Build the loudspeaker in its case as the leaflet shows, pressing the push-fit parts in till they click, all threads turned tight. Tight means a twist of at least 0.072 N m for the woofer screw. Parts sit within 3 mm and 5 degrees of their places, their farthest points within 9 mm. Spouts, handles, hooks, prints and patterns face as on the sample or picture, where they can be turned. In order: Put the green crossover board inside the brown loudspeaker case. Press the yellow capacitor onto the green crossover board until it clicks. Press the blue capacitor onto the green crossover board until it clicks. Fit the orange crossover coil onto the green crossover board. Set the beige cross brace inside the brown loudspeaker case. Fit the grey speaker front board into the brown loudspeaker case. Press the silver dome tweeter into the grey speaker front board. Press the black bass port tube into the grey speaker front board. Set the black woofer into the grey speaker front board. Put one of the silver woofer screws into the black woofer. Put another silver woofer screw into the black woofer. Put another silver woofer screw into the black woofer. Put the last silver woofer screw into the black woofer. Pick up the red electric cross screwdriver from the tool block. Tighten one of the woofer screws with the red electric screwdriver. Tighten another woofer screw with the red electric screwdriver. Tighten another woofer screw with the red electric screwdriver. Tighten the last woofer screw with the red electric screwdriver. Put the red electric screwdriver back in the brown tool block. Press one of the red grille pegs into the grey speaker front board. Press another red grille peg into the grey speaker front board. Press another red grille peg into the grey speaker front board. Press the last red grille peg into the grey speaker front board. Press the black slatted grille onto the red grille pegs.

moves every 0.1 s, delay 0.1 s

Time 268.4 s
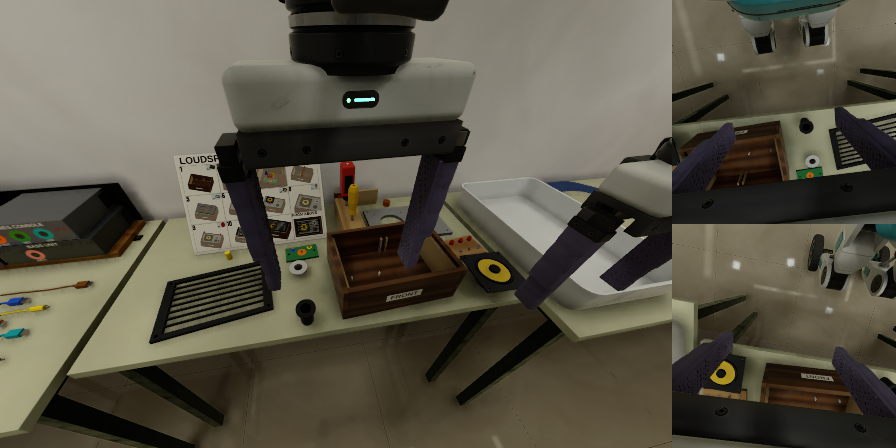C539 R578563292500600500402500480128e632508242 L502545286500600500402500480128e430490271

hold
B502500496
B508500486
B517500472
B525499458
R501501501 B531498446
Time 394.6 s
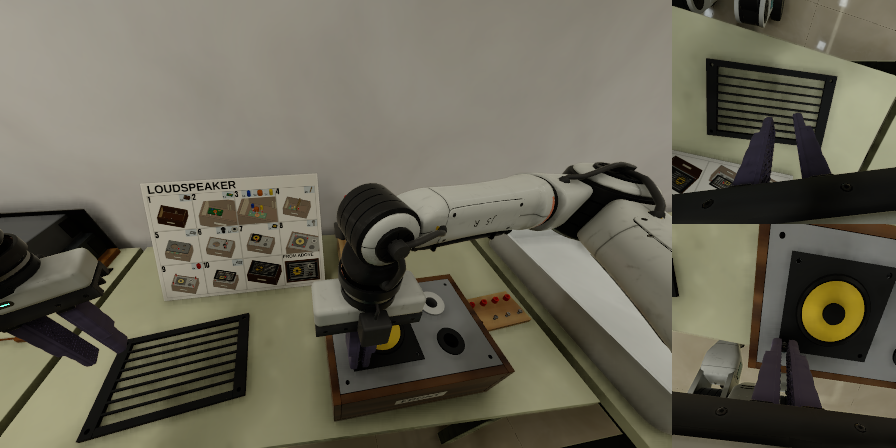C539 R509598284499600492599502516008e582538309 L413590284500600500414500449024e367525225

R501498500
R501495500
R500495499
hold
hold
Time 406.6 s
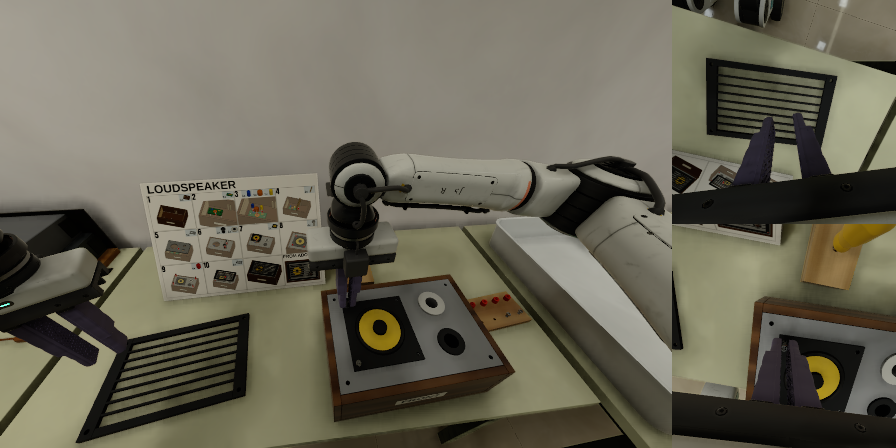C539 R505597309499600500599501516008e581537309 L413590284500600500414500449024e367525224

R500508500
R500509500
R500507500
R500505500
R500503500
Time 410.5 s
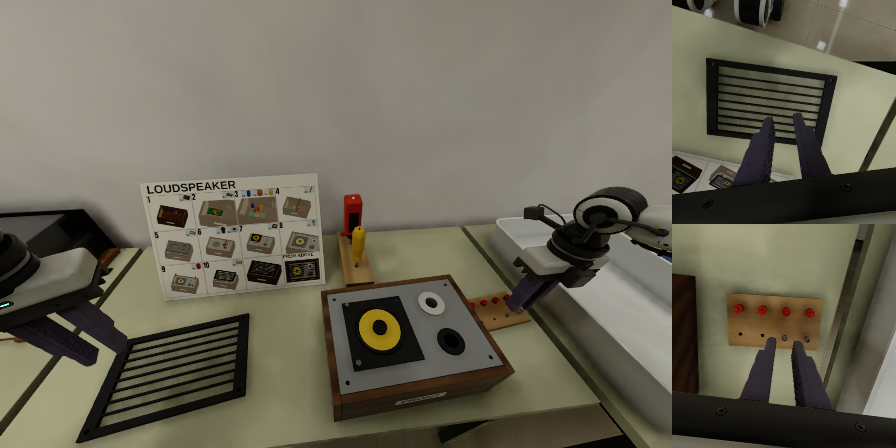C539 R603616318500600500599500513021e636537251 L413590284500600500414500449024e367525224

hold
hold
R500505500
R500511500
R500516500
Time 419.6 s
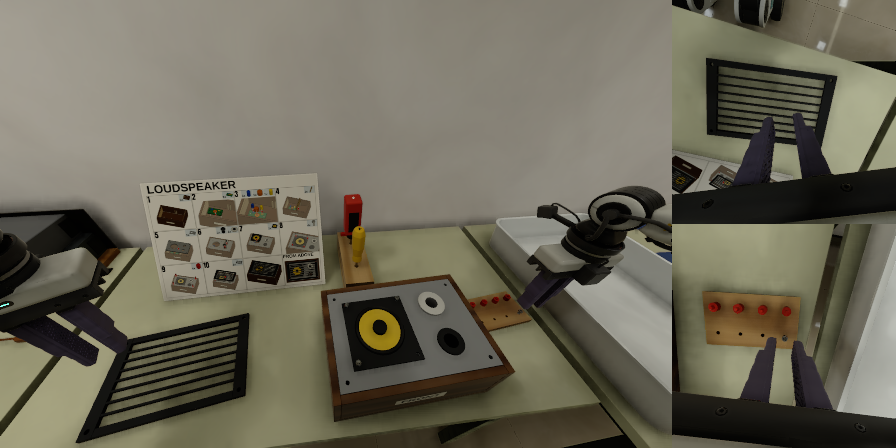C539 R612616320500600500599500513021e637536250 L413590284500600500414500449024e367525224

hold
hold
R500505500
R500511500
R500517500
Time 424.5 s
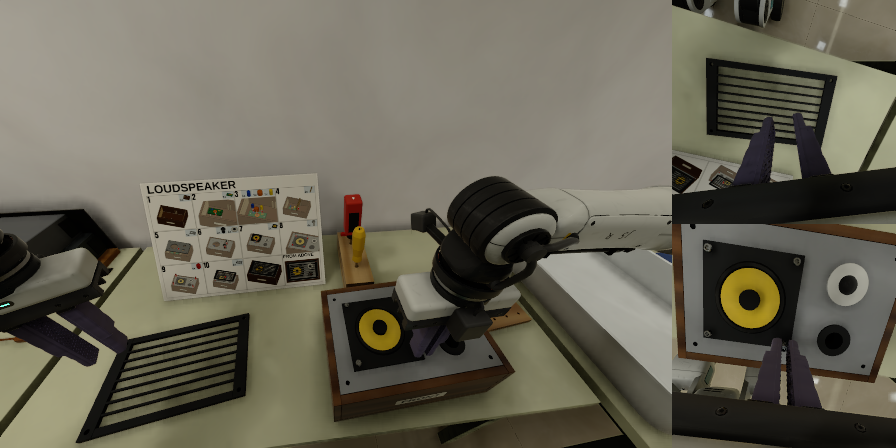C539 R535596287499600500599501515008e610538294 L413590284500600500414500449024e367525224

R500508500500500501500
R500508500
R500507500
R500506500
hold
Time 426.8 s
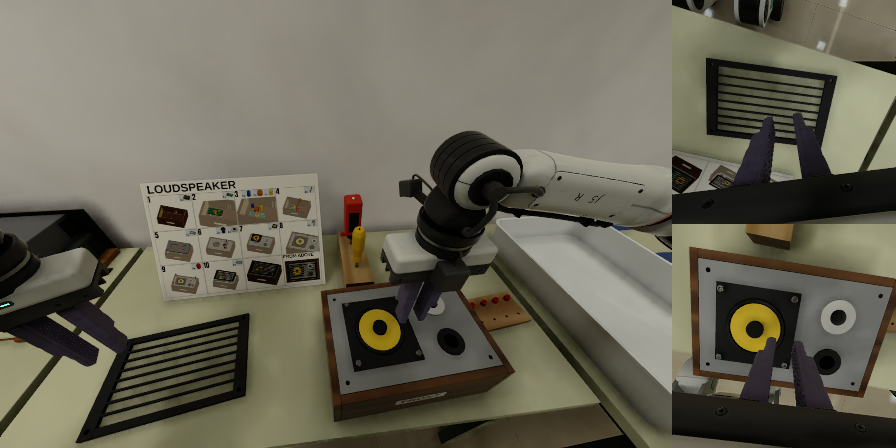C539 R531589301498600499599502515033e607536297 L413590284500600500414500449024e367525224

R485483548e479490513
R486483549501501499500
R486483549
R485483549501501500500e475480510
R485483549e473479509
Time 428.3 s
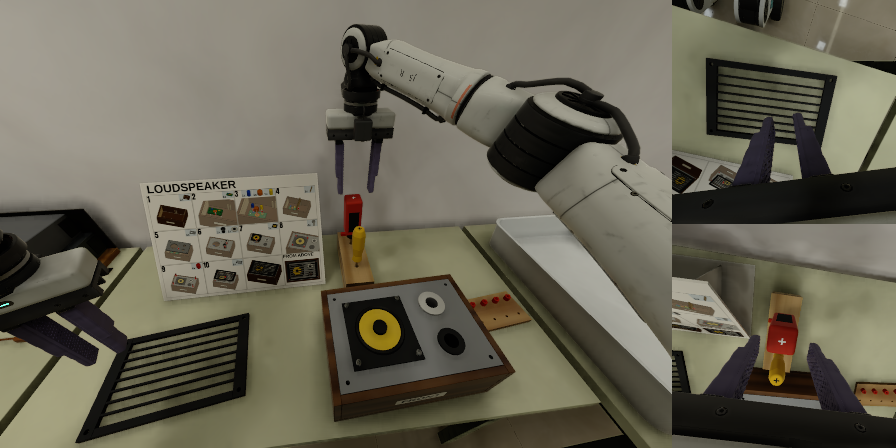C539 R512569366500600499599500511062e557520310 L413590284500600500414500449024e367525224

hold
hold
hold
R499506499501500500500
R498514498
R498527498
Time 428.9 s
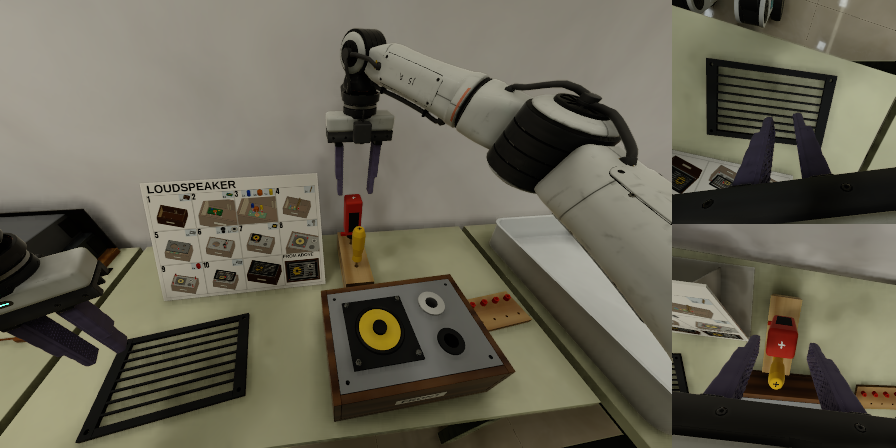C539 R511570366500600500599500511062e558521310 L413590284500600500414500449024e367525224

R499536499
R500539500
R500536500500500500500
R500526500
R500515500
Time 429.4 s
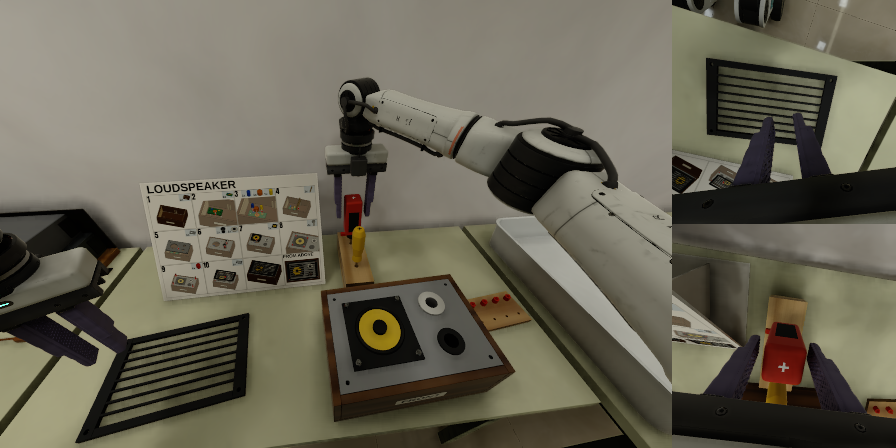C539 R511588366500600500599500511062e562530312 L413590284500600500414500449024e367525224

R500506500
hold
hold
R500500500500500500460
R500500500500500500460
R500500500500500500460
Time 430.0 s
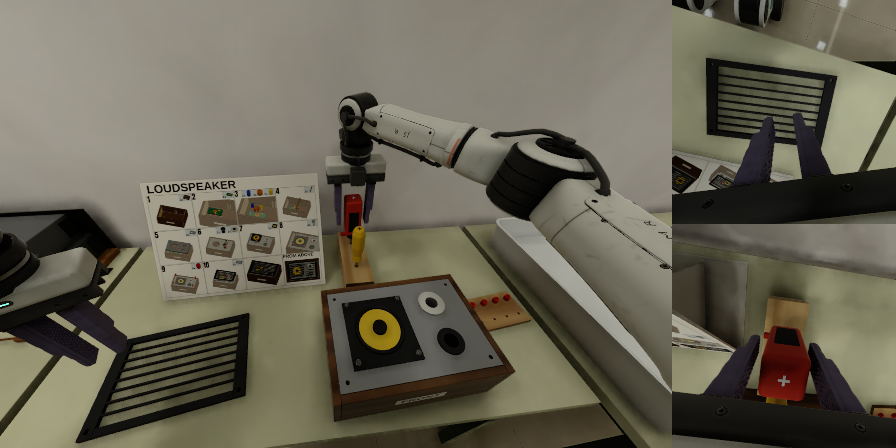C539 R511592366500600501599500511062e563532312 L413590284500600500414500449024e367525224

R500500500500500500460
R500500500500500500490
R500500500500500500490
R500500500500500500490
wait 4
R500489500
R500477500
R499464500
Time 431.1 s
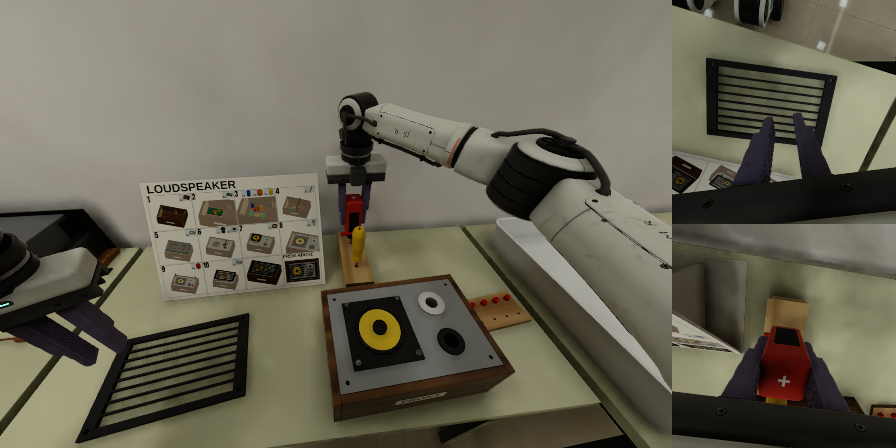C539 R511591366501600500599499511042e563531311 L413590284500600500414500449024e367525224

R499459499
R499462499
R500471499
R502481499
R505488498
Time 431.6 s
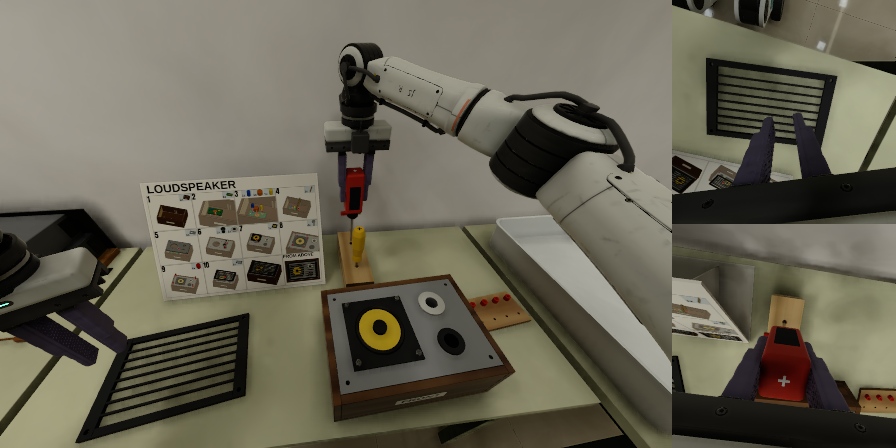C539 R511573365500600500599500511042e559522310 L413590284500600500414500449024e367525224

R511490493
R518489487
R527489482
R534489477e546491491
R538491473e549490487
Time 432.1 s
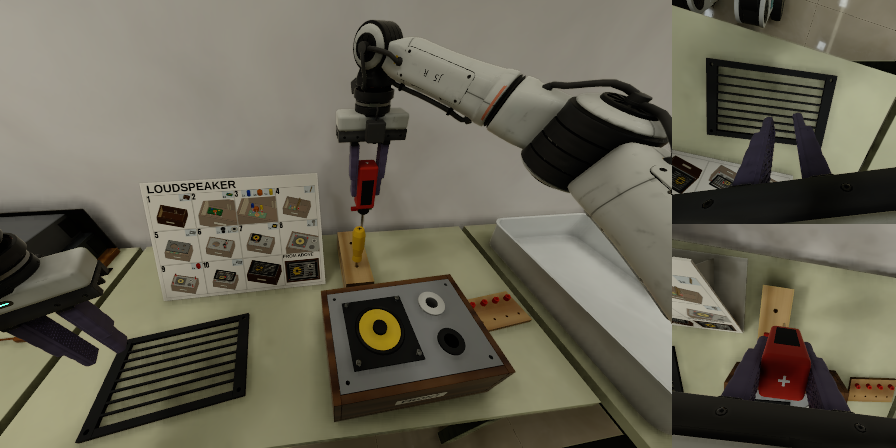C539 R519567360501600501599499511042e570520309 L413590284500600500414500449024e367525224

R537493469e549493483
R530494465e542492482
R521494462e535493482
R509494458e526496485
R499494455499500500500e519497488
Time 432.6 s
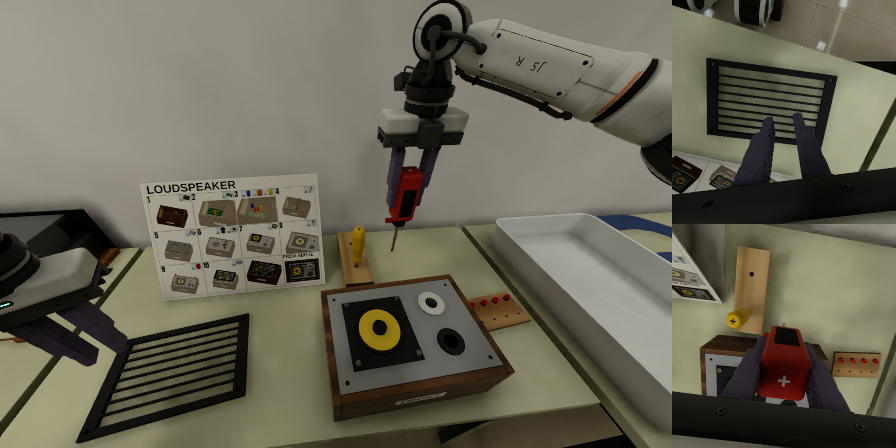C539 R536564343500600501599500511042e595516301 L413590284500600500414500449024e367525224

R493494453
R489494453
R489496460
R491497469
R494499479
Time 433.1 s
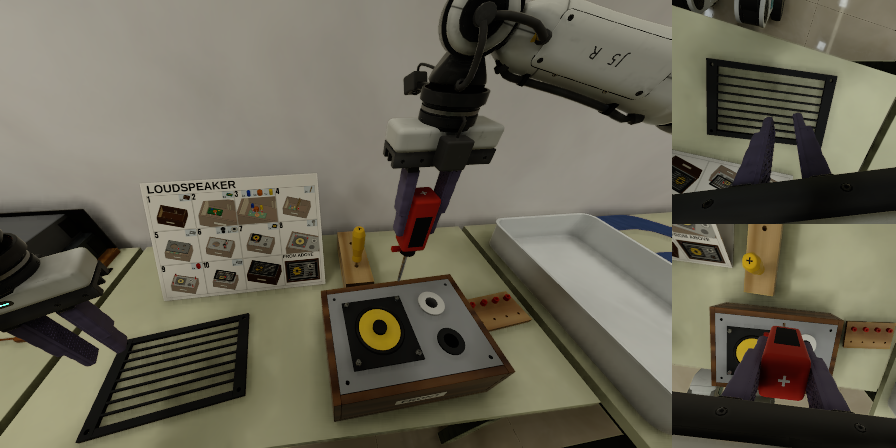C539 R533561320500600502599500511042e602514296 L413590284500600500414500449024e367525224

R496500487
R498500494
hold
hold
R500500500
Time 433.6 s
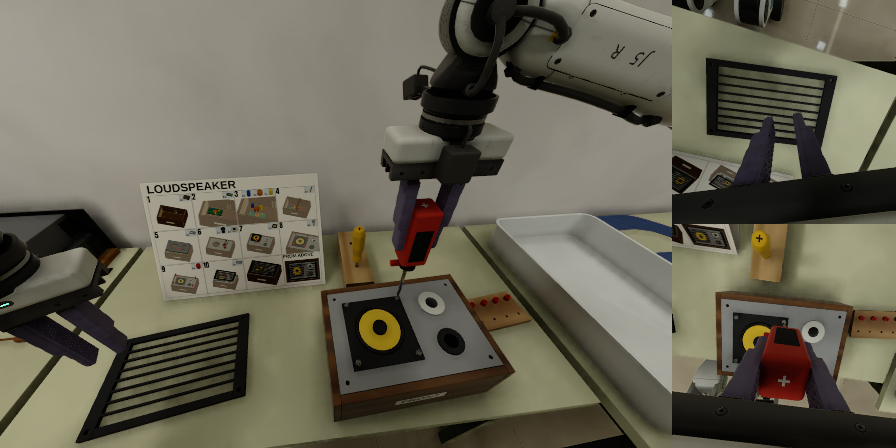C539 R531561313500600501599500511042e602513296 L413590284500600500414500449024e367525224

R500502500499500501500
R500504500
R500505500
R500504500
R500503500
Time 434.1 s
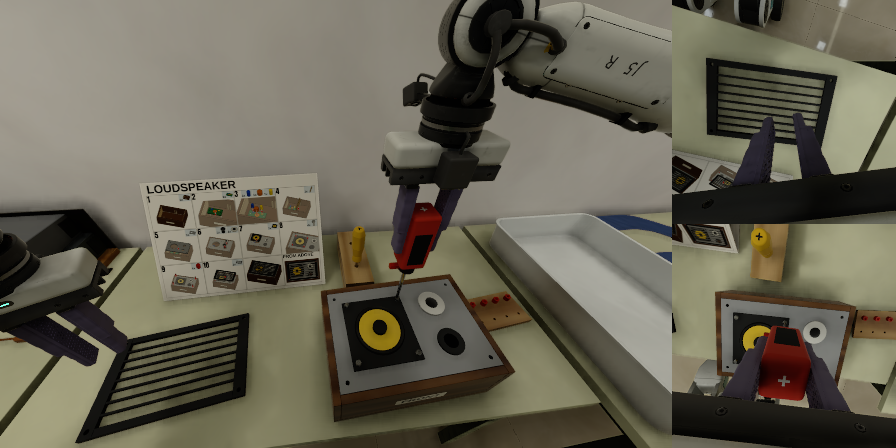C539 R531563313499600500599501511042e602514296 L413590284500600500414500449024e367525224

hold
hold
R500501500
R501498500
R501496499
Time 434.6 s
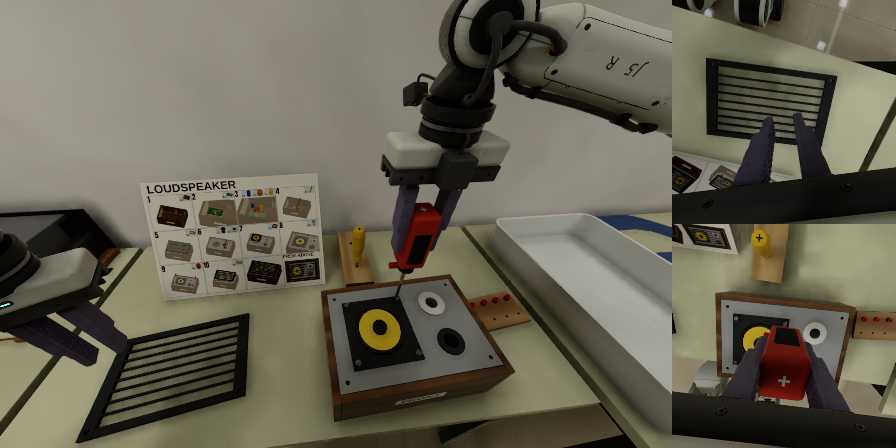C539 R531563313499600500599501511042e602514296 L413590284500600500414500449024e367525224

R500494500
R499495500
hold
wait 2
R500500500
R501501500
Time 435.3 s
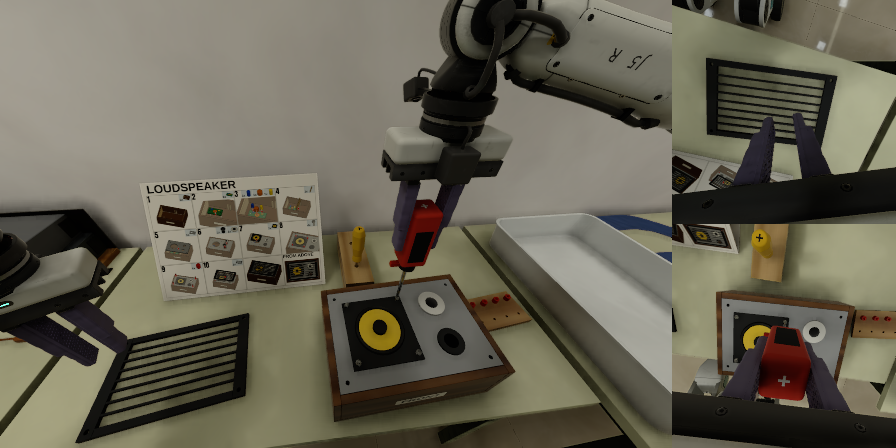C539 R531562313499600500599501511042e602514296 L413590284500600500414500449024e367525224

R501502500
R500503500
R500504500
R500503500
R500501500
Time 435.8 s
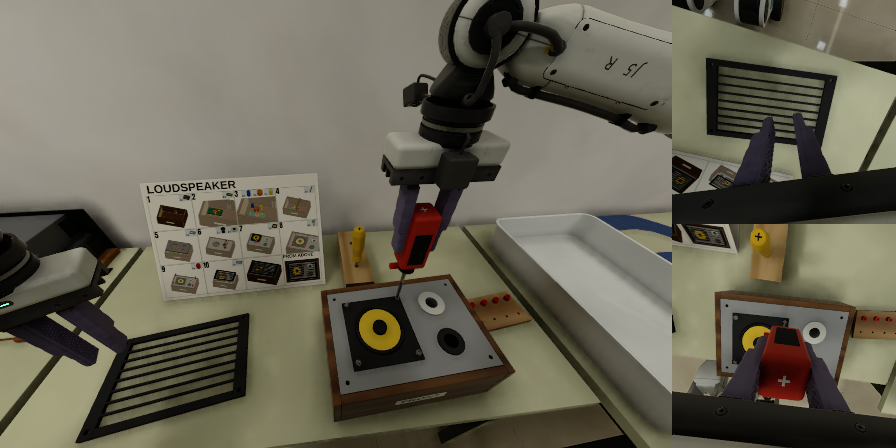C539 R531564313499600500599501511042e603515296 L413590284500600500414500449024e367525224

hold
hold
R500505500
R500510500
R500511500
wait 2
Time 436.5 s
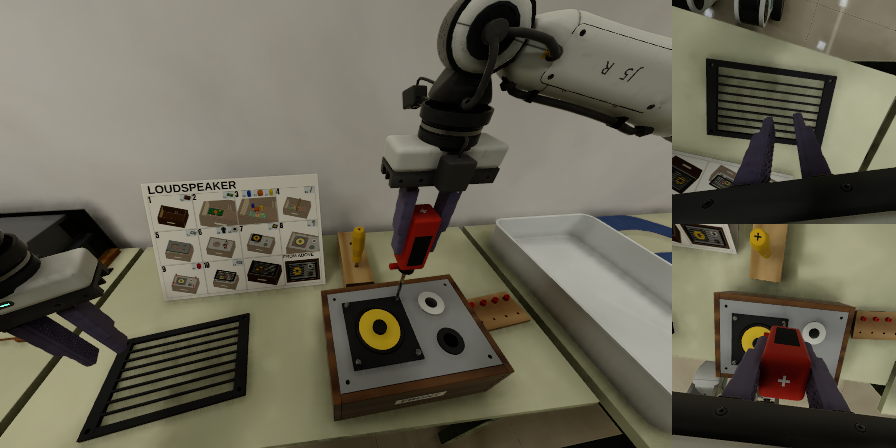C539 R531564314500600500599500511042e603515296 L413590284500600500414500449024e367525225

R500512500
hold
hold
hold
hold
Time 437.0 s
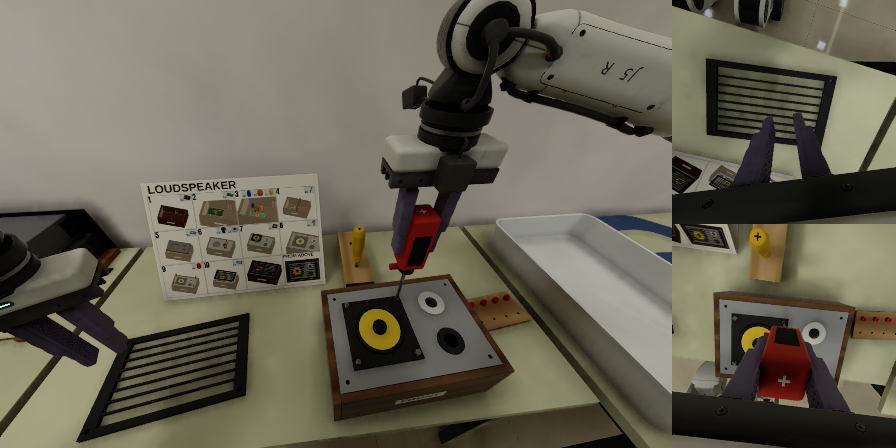C539 R531564314500600501599500511042e602515296 L413590284500600500414500449024e367525225

hold
hold
hold
R500511501
hold
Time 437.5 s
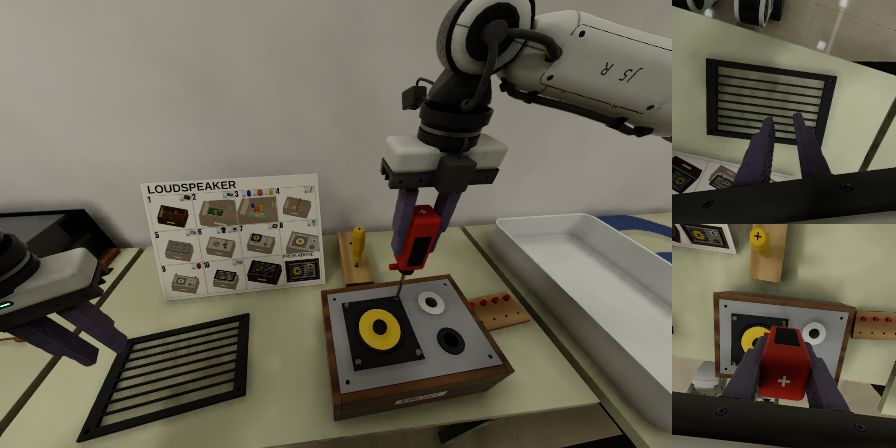C539 R531564314500600501599500511042e602515296 L413590284500600500414500449024e367525225

R500511500
R500511500
hold
hold
R500511500
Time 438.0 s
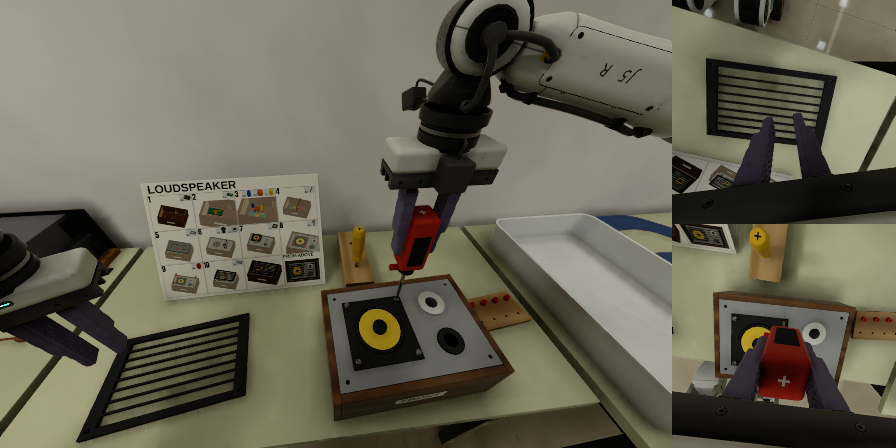C539 R531565314500600500599500511042e603515296 L413590284500600500414500449024e367525225

R500511500
hold
R500511501
hold
hold
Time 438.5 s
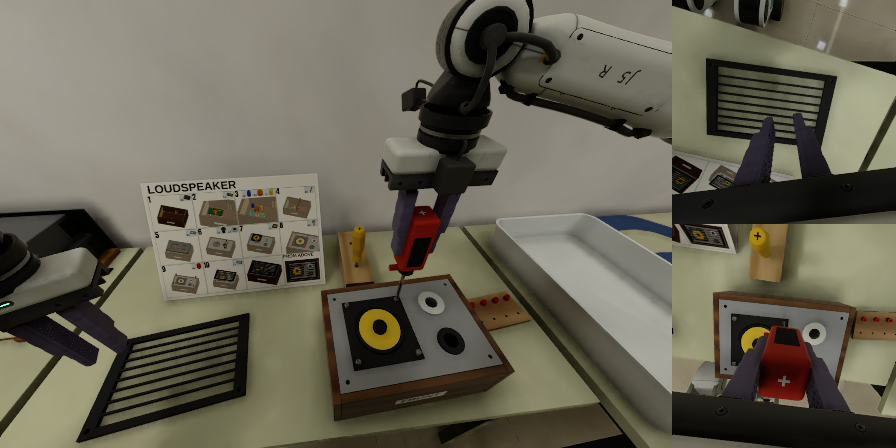C539 R531565314500600500599500511042e603515296 L413590284500600500414500449024e367525225

R500511500
hold
hold
hold
hold
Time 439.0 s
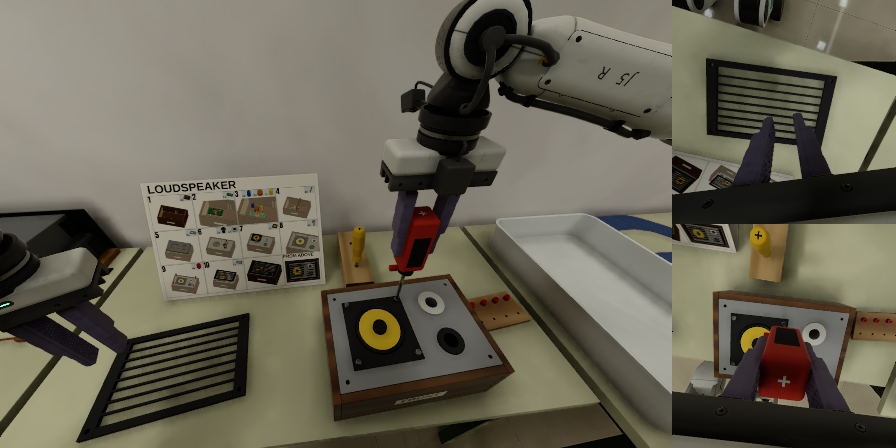C539 R531565314500600500599500512042e603516296 L413590284500600500414500449024e367525225

hold
hold
hold
R500505501499500501500
R500500500499498501500
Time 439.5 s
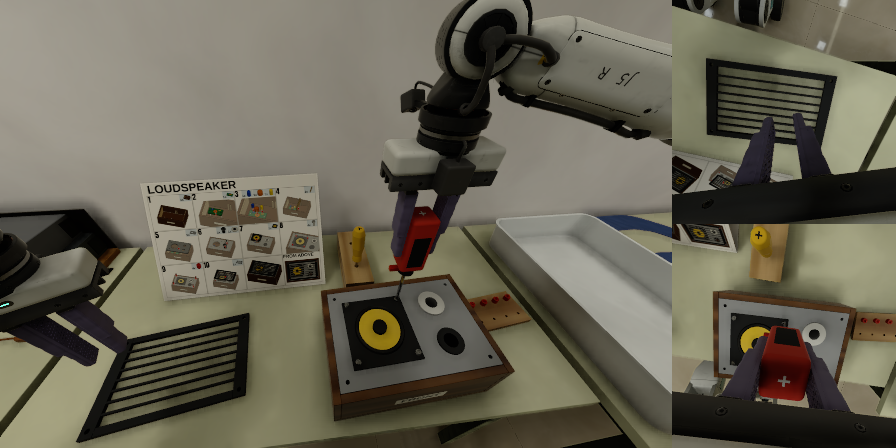C539 R531565314500600500599500512042e603516296 L413590284500600500414500449024e367525225

R500496500
R500492499 L500500500
R500490497
R501492493
R502494485e504493495
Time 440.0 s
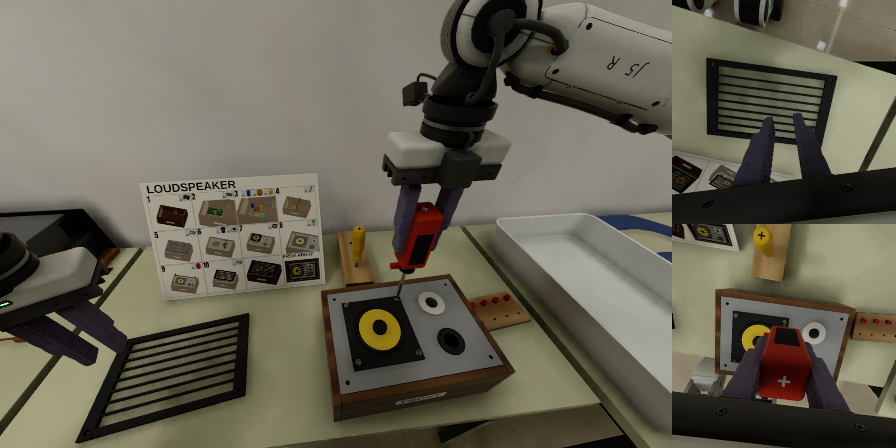C539 R531563313499600500599501514042e603515296 L413590284500600500414500449024e367525224

R503493476
R505494466500501500500
R506496460
R506498462500501499500
R505500467
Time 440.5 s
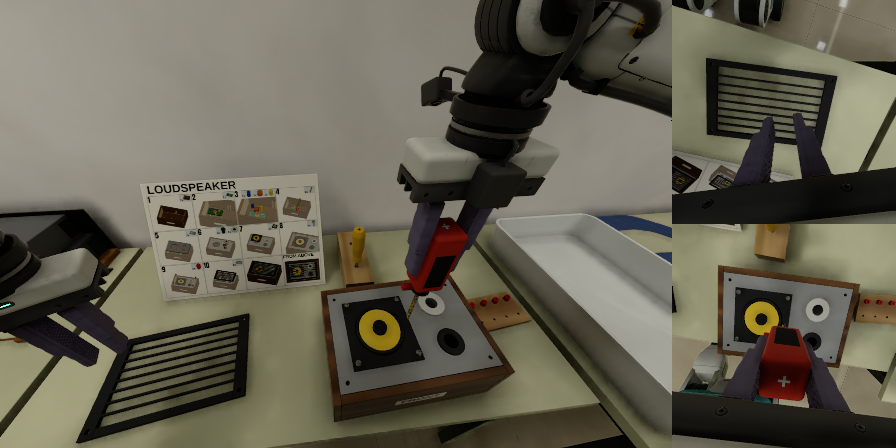C539 R534561298499600500599501513042e607513292 L413590284500600500414500449024e367525224

R503501477
R502501487
R501500494
hold
hold
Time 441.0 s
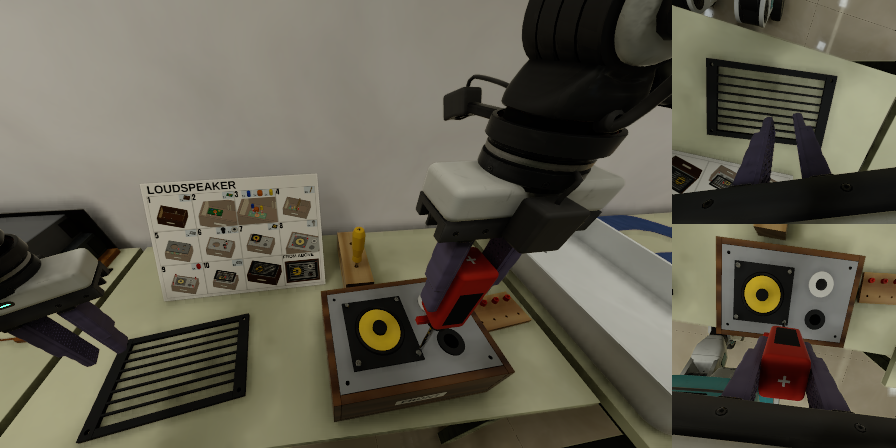C539 R535561287500600500599500513042e609511290 L413590284500600500414500449024e367525224

hold
R499502501
R499504501
R499505500
R500505500
R500505500
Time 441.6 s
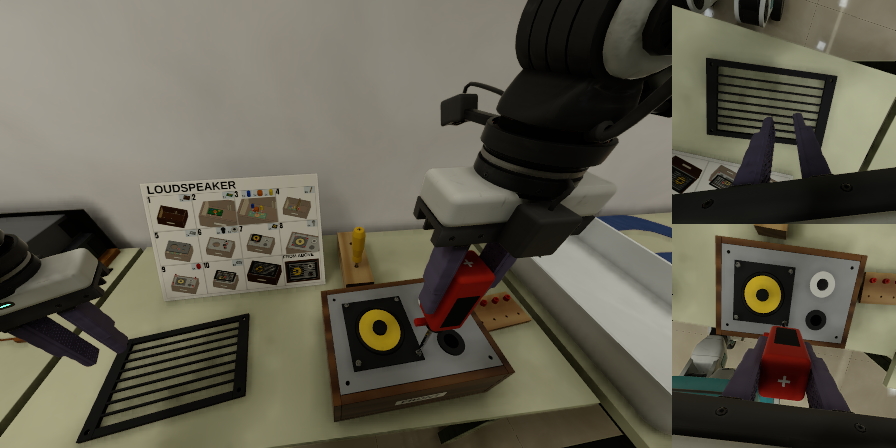C539 R535563288500600500599500513042e608512290 L413590284500600500414500449024e367525224

R500503500
R500501500
hold
hold
R499505500
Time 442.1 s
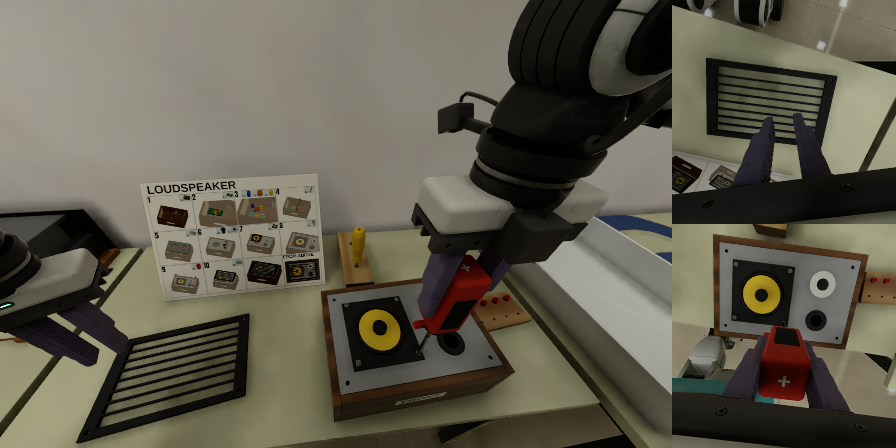C539 R535564288500600500599500513042e608513291 L413590284500600500414500449024e367525224

R499509500
R500511500
hold
hold
R500511500
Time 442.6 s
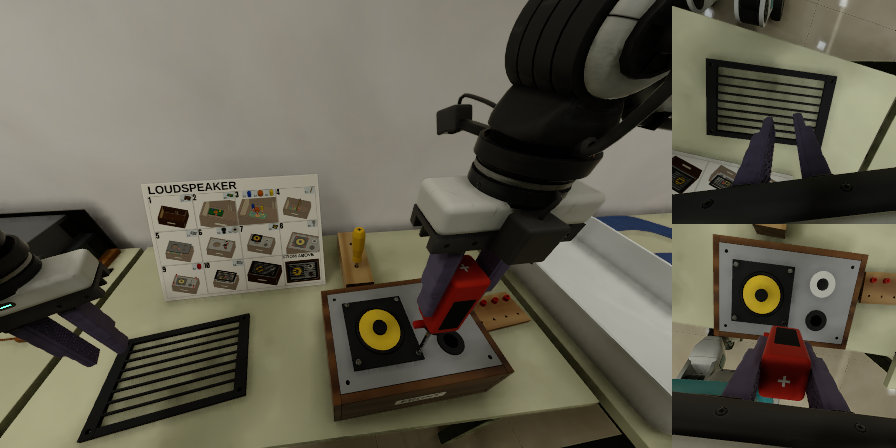C539 R535564288500600500599500512042e608513291 L413591284500600500414500449024e367525225

hold
hold
R500512500
hold
hold
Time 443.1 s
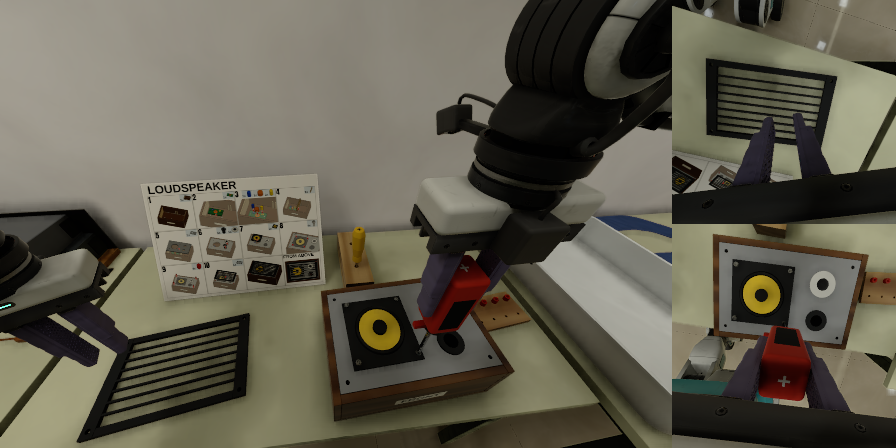C539 R535565288500600500599500512042e608513291 L413591284500600500414500449024e367525225

hold
hold
hold
hold
R500511500
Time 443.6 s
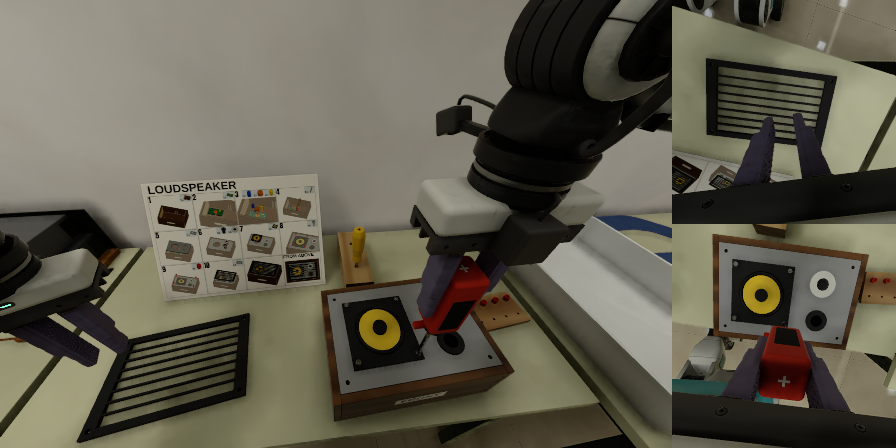C539 R535565288501600500599499513042e608513291 L413590284500600500414500449024e367525225

hold
R500511500
hold
R500511500
hold
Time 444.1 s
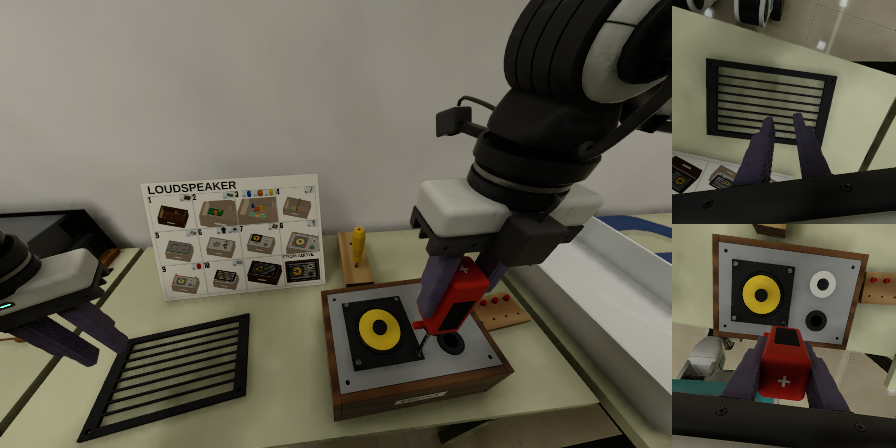C539 R535565288501600500599499513042e608513291 L413590284500600500414500449024e367525225

hold
R500511500
hold
Re504502497
hold
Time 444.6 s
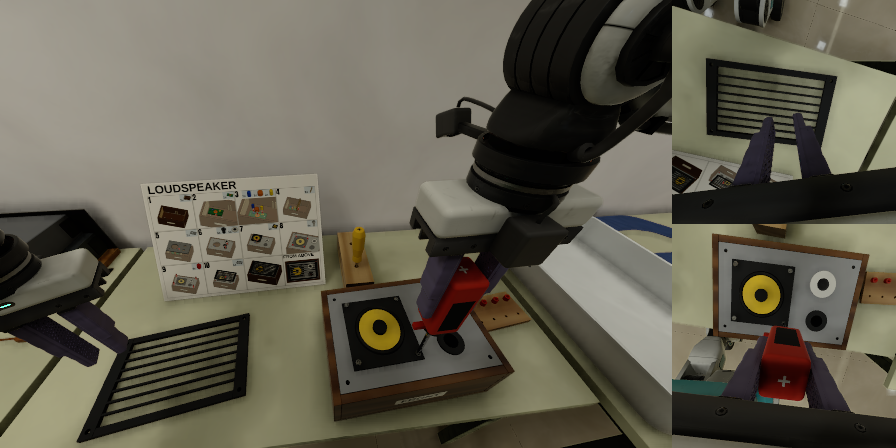C539 R535565288500600500599499513042e608513291 L413590284500600500414500449024e367525225

R500511500
hold
hold
hold
hold
